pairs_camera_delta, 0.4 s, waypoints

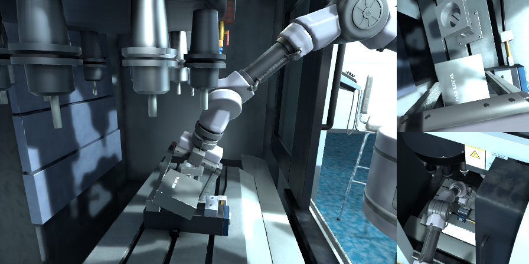R -44 146 636, -38 83 40, 91 42 -1, 110. Camera 408, 1 -97 -25

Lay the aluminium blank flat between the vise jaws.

position x=+5 y=-7 z=+31 rotation rx=-5.4 ry=-5.0 rz=+6.8
